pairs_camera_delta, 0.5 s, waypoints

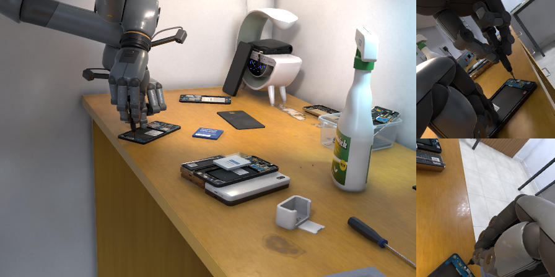R -152 -48 1095, -4 94 33, -20 32 -93, 0, tips 21 40 122, 24 52 124, 6 56 125, -14 43 56. L -136 -30 1185, 23 97 -8, -50 19 84, 0, tips 23 -44 81, 23 -39 120, 6 -44 75, -13 -40 67. Base. Camera 377, 4 -95 -32

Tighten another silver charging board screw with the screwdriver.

R: position x=+1 y=+2 z=+1 rotation rx=-0.1 ry=-0.1 rz=+0.1 thumb thumb_x=+0 thumb_y=+21 thumb_z=-10 index index_x=-1 index_y=-10 index_z=-4 middle middle_x=+0 middle_y=-16 middle_z=-9 ring ring_x=+0 ring_y=+0 ring_z=+0 | L: position x=-1 y=+6 z=+2 rotation rx=+0.2 ry=+0.0 rz=+0.1 thumb thumb_x=+0 thumb_y=+0 thumb_z=-1 index index_x=+0 index_y=+3 index_z=-2 middle middle_x=+0 middle_y=+0 middle_z=+1 ring ring_x=+0 ring_y=+0 ring_z=+0 | base forward=+0 left=+0 turn_left=+0.0
